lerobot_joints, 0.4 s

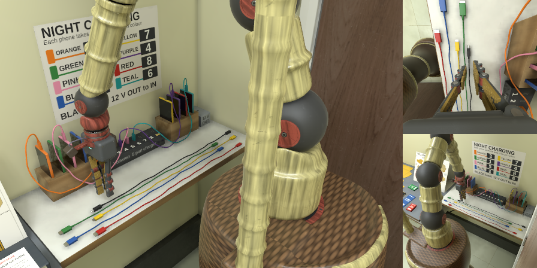R joints -19 19 37 100 0 24 106, 498 164 54, 0 0 -100, 100 4 0, 18. Torso joints 260. Base. Camera -239 533 695, 60 -62 -51, -72 -70 0
{"j1.pos": -19.2, "j2.pos": 19.1, "j3.pos": 36.6, "j4.pos": 100.2, "j5.pos": 0.5, "j6.pos": 23.5, "j7.pos": 106.4, "grip.pos": 13, "t1.pos": 260.3, "forward.pos": 0.0, "left.pos": 0.0, "turn_left.pos": 0.0}

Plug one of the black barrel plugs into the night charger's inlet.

{"j1.pos": -20.4, "j2.pos": 20.2, "j3.pos": 36.9, "j4.pos": 99.3, "j5.pos": 0.4, "j6.pos": 22.9, "j7.pos": 107.6, "grip.pos": 14, "t1.pos": 260.3, "forward.pos": -0.1, "left.pos": 0.1, "turn_left.pos": 0.0}
